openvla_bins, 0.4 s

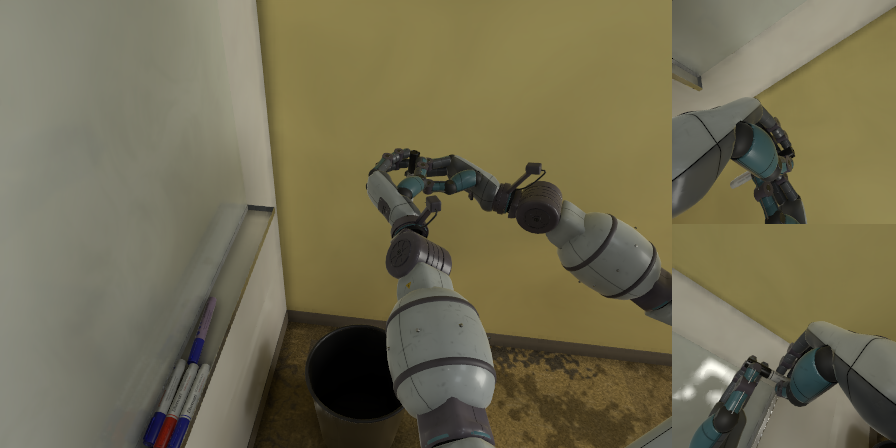R 166 -90 1030, -98 15 -16, -22 -63 75, 10, tips 21 42 153, 30 71 155, 5 73 154. L 151 -124 984, 52 -59 62, 85 34 -39, 12, tips 22 -43 153, 31 -75 154, 6 -75 154. Camera 1427, 0 -76 -64

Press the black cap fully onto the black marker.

128 128 128 128 128 128 0 128 128 128 128 128 128 128 128 128 128 129 129 128 128 128 0 128 128 128 128 129 127 128 128 128
